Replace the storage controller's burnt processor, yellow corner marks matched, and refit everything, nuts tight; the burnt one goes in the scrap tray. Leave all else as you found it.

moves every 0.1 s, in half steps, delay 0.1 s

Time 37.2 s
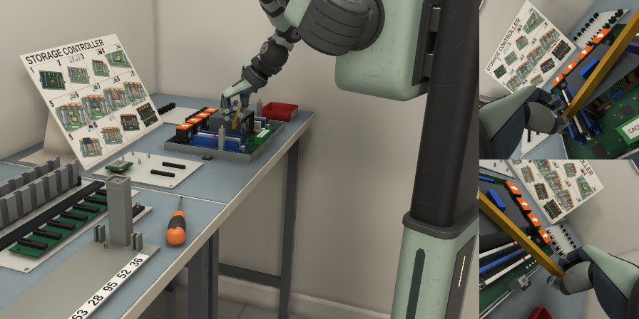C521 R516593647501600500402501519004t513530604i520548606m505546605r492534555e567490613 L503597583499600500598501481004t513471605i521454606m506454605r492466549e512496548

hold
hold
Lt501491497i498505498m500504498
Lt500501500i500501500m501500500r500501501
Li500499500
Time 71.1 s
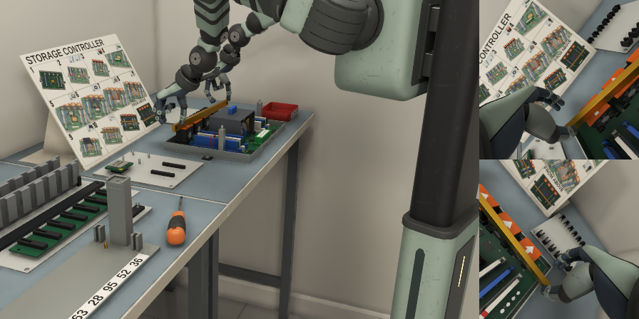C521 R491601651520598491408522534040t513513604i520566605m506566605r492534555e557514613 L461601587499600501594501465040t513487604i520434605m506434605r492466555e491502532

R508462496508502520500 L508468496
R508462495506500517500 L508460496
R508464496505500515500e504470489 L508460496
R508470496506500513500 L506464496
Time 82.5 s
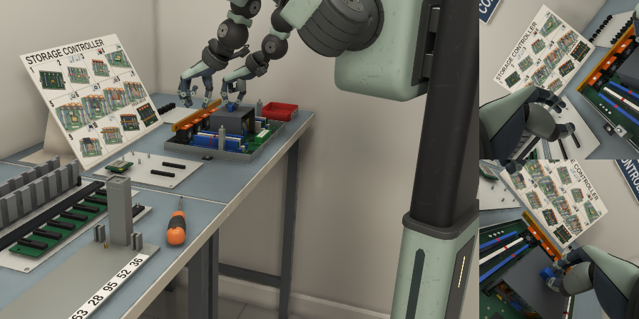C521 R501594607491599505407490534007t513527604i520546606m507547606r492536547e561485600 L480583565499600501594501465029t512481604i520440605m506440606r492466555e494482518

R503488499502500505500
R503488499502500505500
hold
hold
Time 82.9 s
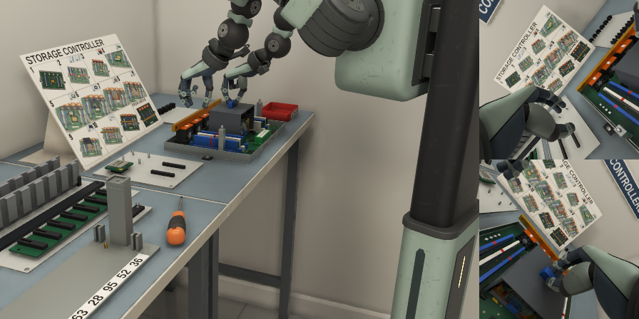C521 R501591607487599506407485534007t513527604i520546606m507547606r492536547e562484599 L480583565499600501594501465029t512481604i520440605m506440606r492466555e494482518

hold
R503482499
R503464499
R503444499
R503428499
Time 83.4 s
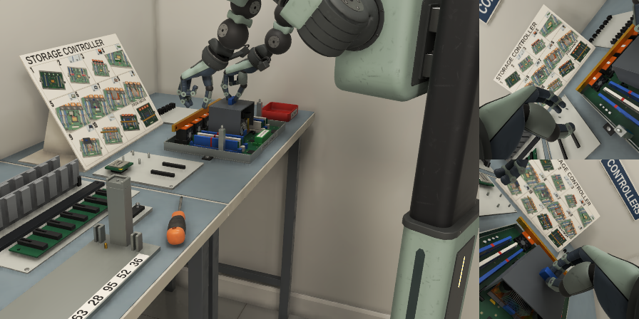C521 R501588607487599506407485534007t513527604i520546606m507547606r492536547e564481599 L480583565499600500594501465029t512481604i520440605m506440606r492466555e494482518

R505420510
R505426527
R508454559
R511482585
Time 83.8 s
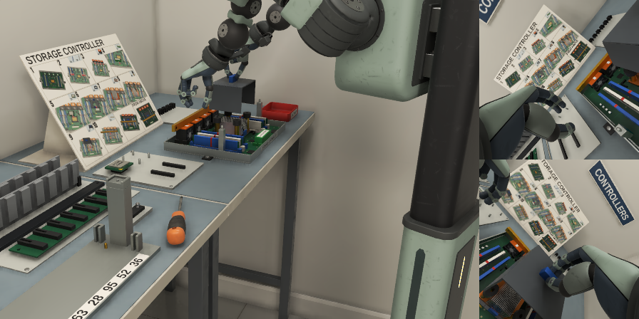C521 R502572609487599507407485534007t513527604i520546606m507547606r492536547e573471597 L480583564499600501594501465029t512481604i520440605m506440606r492466555e494482518

R511494596
R512498599
R514498595
R513496590
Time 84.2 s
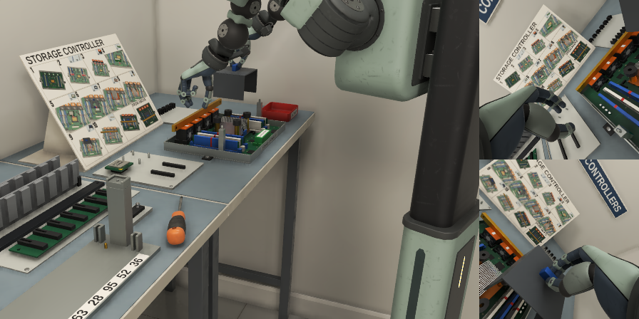C521 R503570630487599506407486534007t513527604i520546606m507547606r492536547e579473608 L480583565499600500594501465029t512481604i520440605m506440606r492466555e494482518

R512496592 L503498497
R512498594
R513498597
R514502595
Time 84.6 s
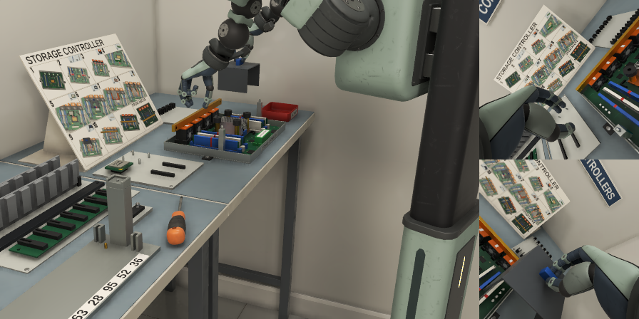C521 R505569650487599506407486534007t513527604i520546606m507547606r492536547e584478618 L480583565499600501594501465029t512481604i520440605m506440606r492466555e494482518

R512516588
R510534576
R508558554
R504572529
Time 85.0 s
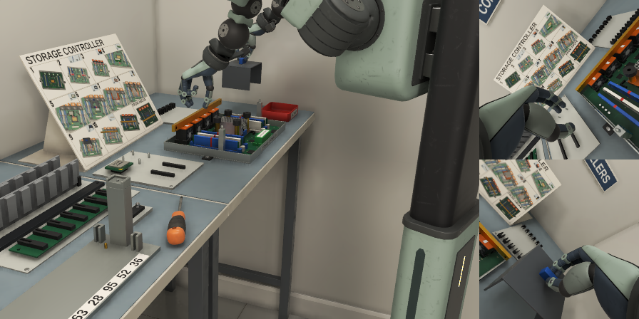C521 R507573670487599506407486534007t513527604i520546606m507547606r492536547e585488627 L480583565499600500594501465029t512481604i520440605m506440606r492466555e494482518

R501560509
R501538498
R502516494
hold
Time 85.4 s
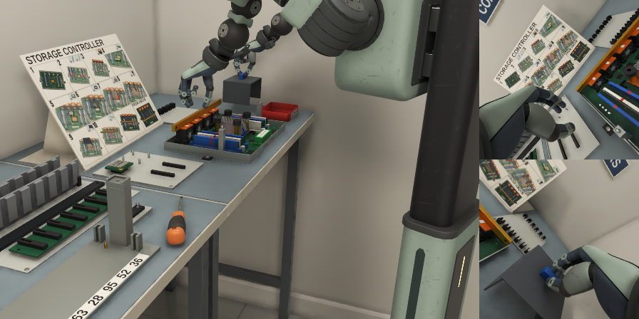C521 R507586674486599505407485534007t513527604i520546606m507547606r492536547e582499631 L480583565499600500594501465029t512481604i520440605m506440606r492466555e494482518

hold
hold
hold
hold
hold
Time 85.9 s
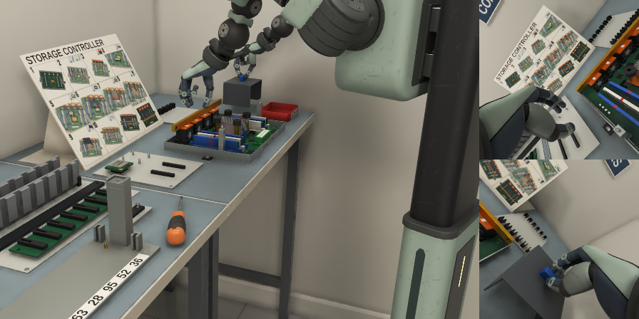C521 R507587674486599506407485534007t513527604i520546606m507547606r492536547e582499631 L480583565499600500594501465029t512481604i520440605m506440606r492466555e494482518

R500496496
hold
hold
hold
R501506496503500497500
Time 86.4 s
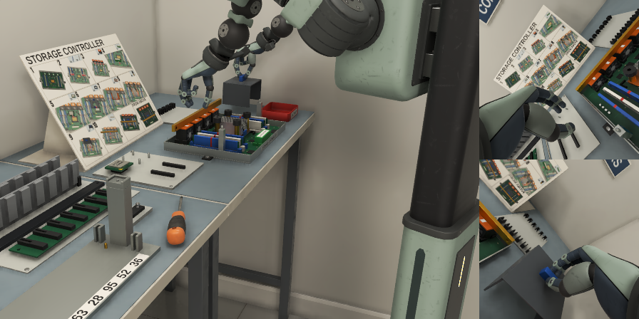C521 R507587674486599506407485534007t513527604i520546606m507547606r492536547e582499631 L480583565499600500594501465029t512481604i520440605m506440606r492466555e494482518

R500514494504500495500
R500522494503500497500
R501524498
R501524498
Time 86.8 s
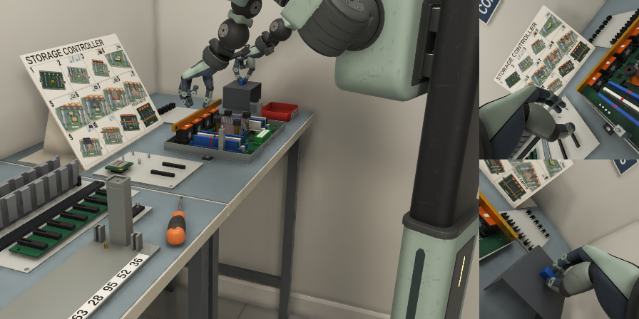C521 R507591673489599508407487534007t513527604i520546606m507547606r492536547e580501630 L480583565499600500594501465029t512481604i520440605m506440606r492466555e494482518

R501520498
R503516497
R503510497
R501508498
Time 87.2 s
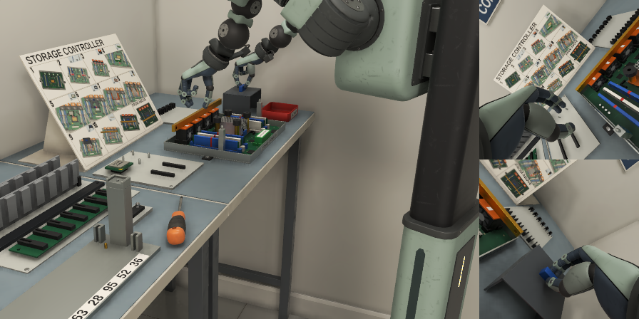C521 R507596674488599508407487534007t513527604i520546606m507547606r492536547e579505631 L480583565499600500594501465029t512481604i520440605m506440606r492466555e494482518

R501506498
hold
hold
hold
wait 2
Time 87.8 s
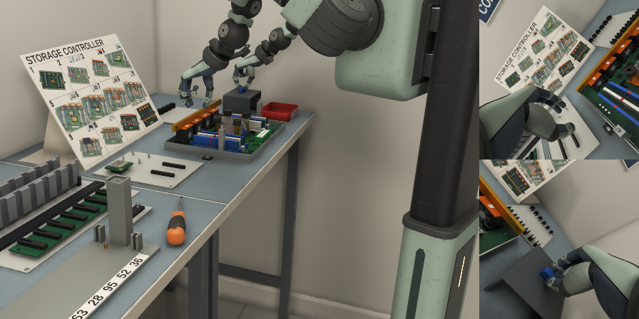C521 R507597674488599508407486534007t513527604i520546606m507547606r492536547e579506631 L480583565499600500594501465029t512481604i520440605m506440606r492466555e494482518

Lt500503501i499496501m499503498
Lt500512502i498486502m499515488
Lt500522501i497477500m499521474
Lt501525498i496476497m500519463
Lt501519497i495484497
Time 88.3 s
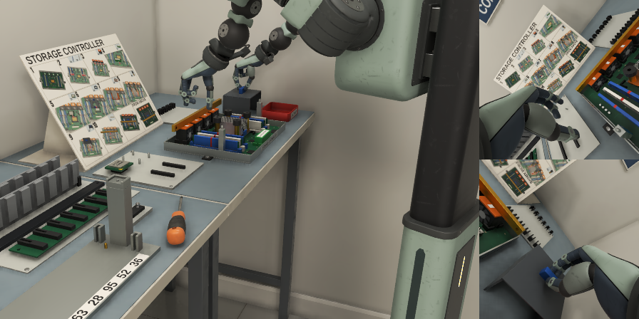C521 R507597674488599508407486534007t513527604i520546606m507547606r492536547e579506631 L480583565499600500594501465043t512496606i518423607m504458588r492466555e494482518

hold
Li497497499m501501494
Lm500500496
Rt501513496i498493497m498493496 L503498499t499495501i499501500
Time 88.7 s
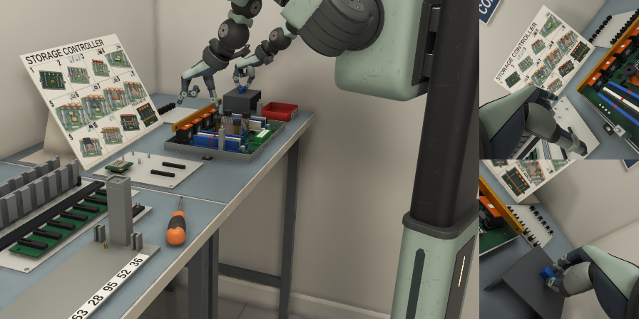C521 R507597674488599508407486534007t513527604i520546606m507547606r492536547e579506631 L480583565499600500594501465060t513510603i513411604m505464565r492466555e494482518

Rt500504499i499498499m499498499 L511500506508504496500t500491501i500505501
Rt500499500i500501500m500501500 L519500518517510494500t500488501i500508501
R501498496 L530504533530516488500t500488500i500510501
Rt500499500i500501500m501501500 L543506546542522479500t500488500i500510501
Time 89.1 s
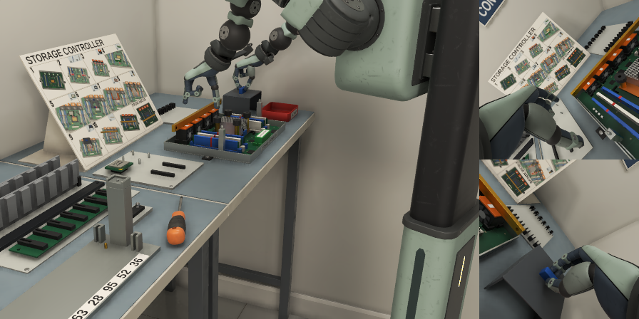C521 R507597674488599508407486534010t513525604i520548606m506548606r492536547e579506631 L483583568503600509592501460047t513500605i513418605m505464563r492466555e492482516

Ri500501500m501501500 L550506555548526473500t500489500i500511500
Rt500497500i500503500m500503500 L555508559552528470500t500493500i500511500
Rt500493500i500508500m500508500r500499502 L553510563551528468500t500493500i500511500
Rt500491500i500511500m499511500r500499504 L549516563547528466500t500497500i500505500
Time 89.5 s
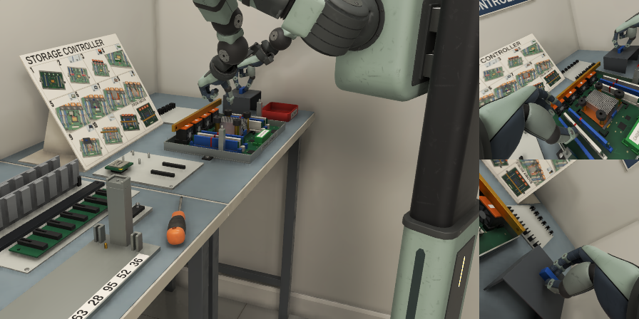C521 R507597674488599508407486534014t513524604i520550606m507550606r492536547e579506631 L495585582527588540582500443029t513489605i513431605m505464563r492466555e481494503

Rt500494500r500499505 L543534557542524469500i500505500
R502498501t500498500r500499505 L533550542533518476500t500498500
R502486501499500497500t500501500r500499504 L521550525521512484500i500504500
R503472499496500494500t500502500m499500499 L512540509t500486497i501515497m500500498r500500498
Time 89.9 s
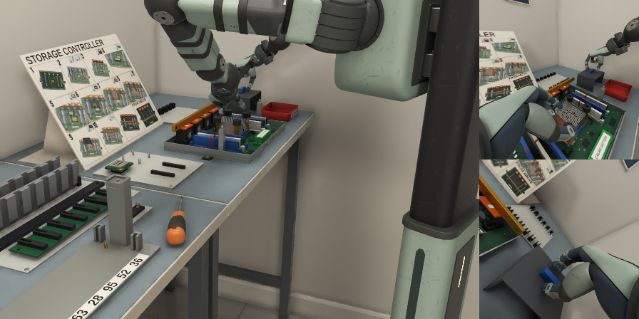C521 R507597674489599508407487534030t513517604i520560606m506560606r492534553e579506631 L504593594551567554572501431023t513486605i513436605m505464563r492466555e474517500

R501454496493500489500r500500502 L506520500t500498500i500501500m501500500r500501500
R499444497492500486500 L503506497
R499450497493500489500 Lm500500501r500500501
R501464498495500492500
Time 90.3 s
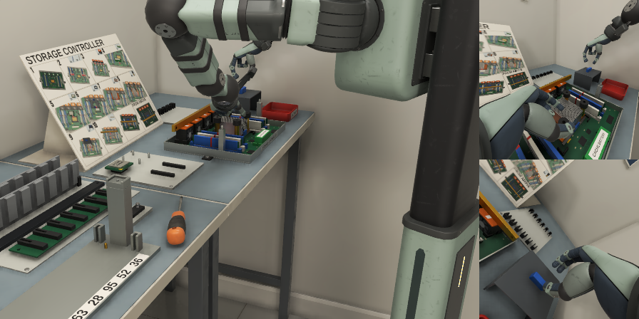C521 R507587674497600503406496535028t513519604i520560606m505559605r492534555e579500629 L505597594553565555571502430018t513482604i513439605m506464562r492467555e474523501

R500482500
R500492500
hold
hold
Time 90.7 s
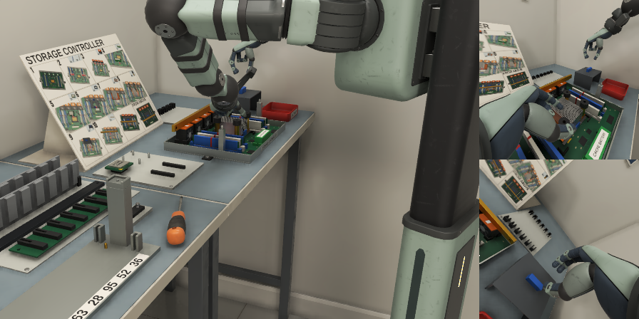C521 R507584674500600501406500535028t513519604i520560606m505559605r492534555e578498628 L504597594553565555571502430020t513483605i513438605m505464562r492466555e474523501

L501512498500506500500
L500526500499512497500
L499530502499514497500
L499526502499512497500
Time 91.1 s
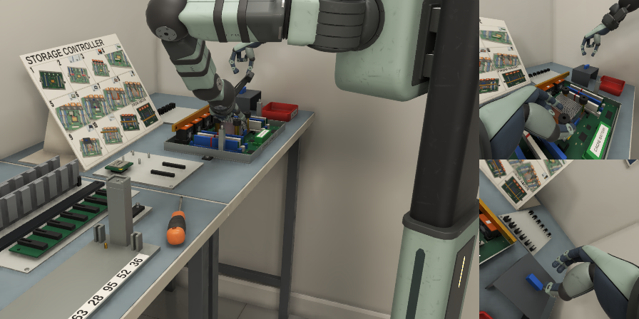C521 R507584674500600501406499535028t513519604i520560606m505559605r492534555e578498628 L504601594556565551567500426020t513483605i513438605m505464562r492466555e474525502

L501516498498508499500
hold
R503498497
hold
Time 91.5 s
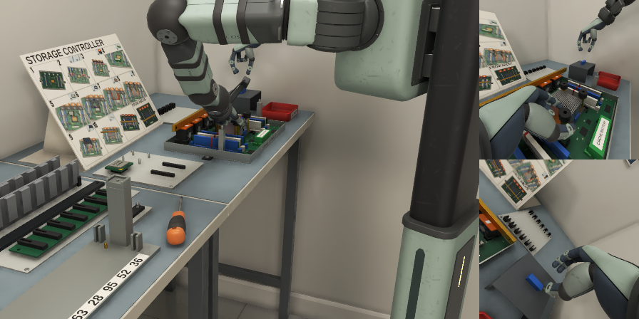C521 R507584674500600501406499535028t513519604i520560606m505559605r492534555e578498628 L504604594559565548563499423020t513483605i513438605m505464562r492466555e475526504

Lt500497500i500502500
L500500500502500501500t500494500i500505500
L500500500502502501500
L502500501t500495500i500505500
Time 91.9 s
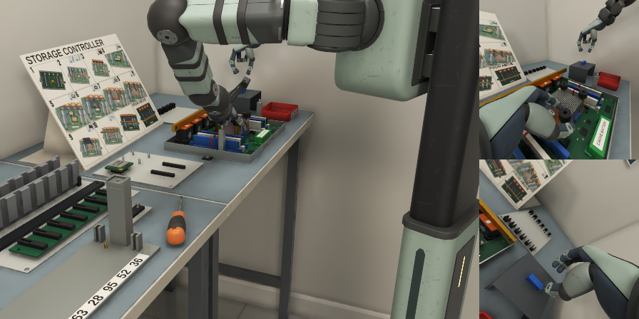C521 R507584674500600501406499535028t513519604i520560606m505559605r492534555e578498628 L504604595559565548563500423015t513480605i513440605m505464562r492466555e475527504

Lt500496500i500505500e500508496
Lt500496500i500505500
Lt500496500i500505500
Lt500498500i499500500
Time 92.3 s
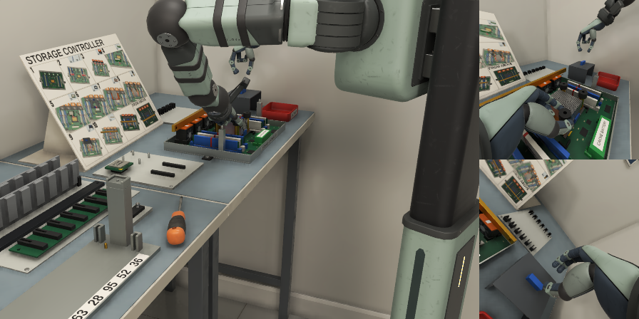C521 R507584674500600501406499535028t513519604i520560606m505559605r492534555e578498628 L504604595559565548563500422009t513476605i513444606m505464562r492466555e475528503

Lt501483494i503519493m500500499r500500499
Lt504466483i507534481m500500497r500500497
Lt506456470i510543468
Li510542469m500500497
Li510542469m500500497r500500498
Lt506459471r500500498
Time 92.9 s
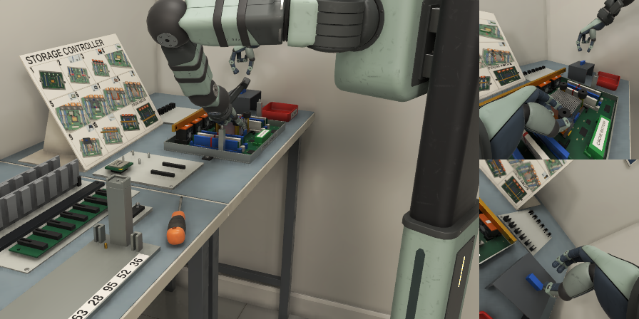C521 R507584674500600501406499535028t513519604i520560606m505559605r492534555e578498628 L505604595559565548563500422004t513472604i513446605m505464559r492466553e475528503

L498498499500498500500t506460472m500500497r500500498
L501498498500484500500
L501498498500470500500t506460473i511544468m500500497r500500498
L501498496500464500500
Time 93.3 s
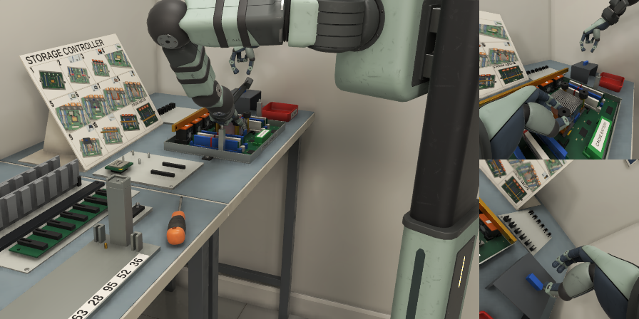C521 R507584674500600501406499535028t513519604i520560606m505559605r492534555e578498628 L505604595555565553569500428004t513470603i513445605m505464556r492466550e475528503

L501498496500462500500
L501500498500462500500i511545468m500499498r500499498
L501500498500462500500
L499500497502460501500
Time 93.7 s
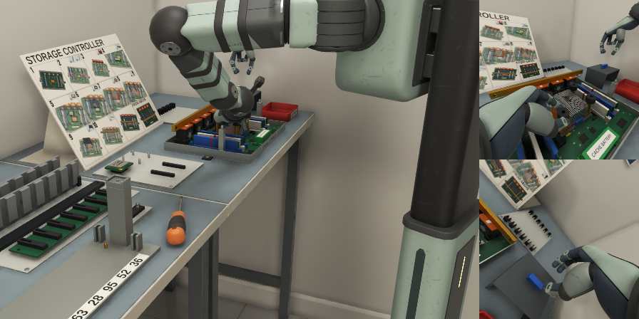C521 R507584674500600501406499535028t513519604i520560606m505559605r492534555e578498628 L505604595540565565586500448003t509469603i513444605m505463553r492466548e475532504

L499502497502460501500t511463475i510546467r500499499
L499502497499460502500
L499502497499460502500
L499502497499460502500
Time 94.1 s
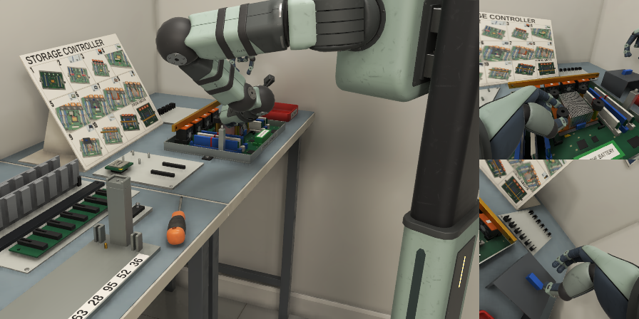C521 R507584674500600501406499535028t513519604i520560606m505559605r492534555e578499628 L506604595520565573596500473002t508467602i514443605m505463553r492464547e477537509

L497502497499460502500t513465477i510547466
L497502497501460503500
L499502497501462503500
L499500497500476500500
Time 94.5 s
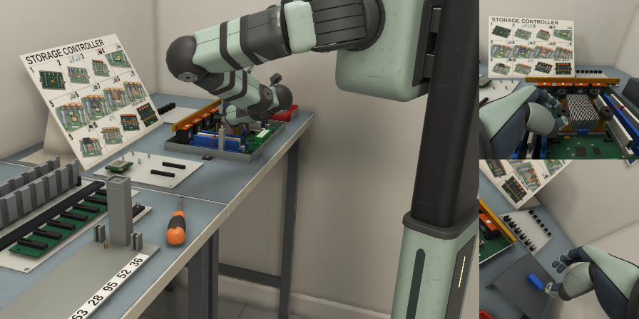C521 R507584674500600501406499535028t513519604i520560606m505559605r492534555e578499628 L506604595499565576600501501004t512469603i513444605m505463553r492464547e481547514

L497500497500490500500t508462474i511545468
hold
hold
Lt504478490i505527489
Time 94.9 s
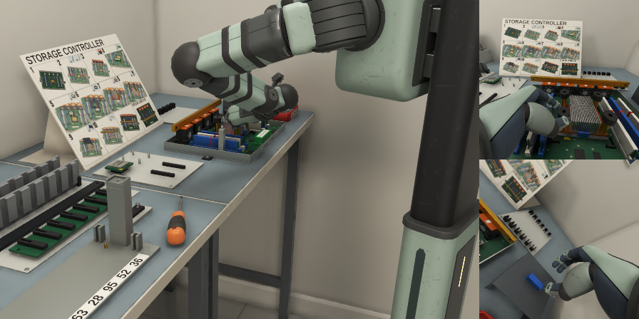C521 R507584674500600501406499535028t513519604i520560606m505559605r492534555e578498628 L506604595493565576600501509004t513470603i513444605m505463553r492464547e483550516

Lt500501500i501500500
Li500499500
Li500498500
Lt500498499i500498500
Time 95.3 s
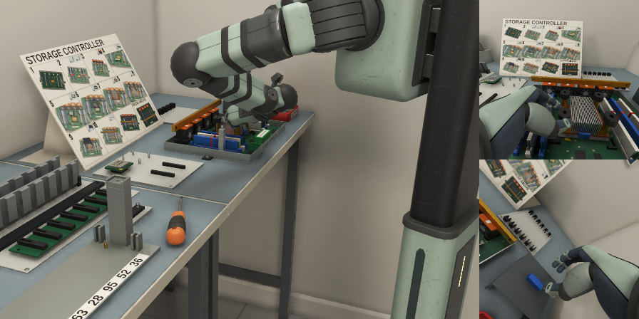C521 R507584674500600501406499535028t513519604i520560606m505559605r492534555e578498628 L505604595493565576600501509008t513474604i513444605m505463553r492464547e483550516

Lt500499499
Lt500503499i500495500m500500501
Lt500510500i500492500m500501505r500501504
Lt500512501m500500505
Lt500509501i500497500m500500505r500500505
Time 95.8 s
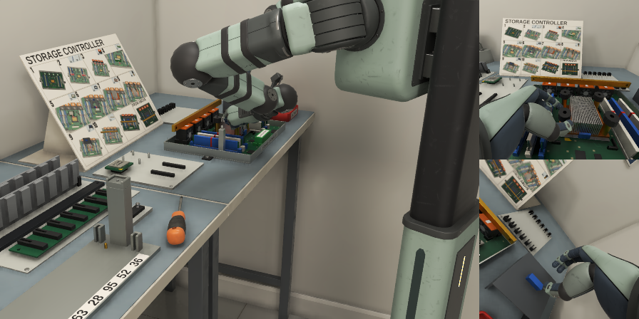C521 R507584674500600501406499535028t513519604i520560606m505559605r492534555e578498628 L505604595493565576600501509016t513479603i513437605m505463555r492465549e483550516

L503490497t500503501m500500505r500501505
L503478497i500502500m500500504
L498470506500510500500m500500503r500501503
L490466520500526500500m500500502
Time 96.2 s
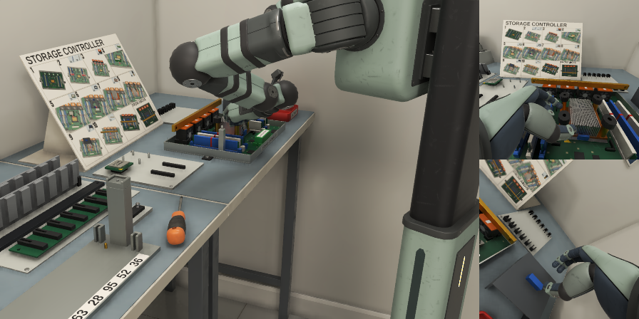C521 R507584674500600501406499535028t513519604i520560606m505559605r492534555e578498628 L505601595494565576600501508022t513485605i513436605m505463561r492466554e483550515

L487470536503542499500
L481482544502554501500
L476492547501560503500
L476498547502560501500
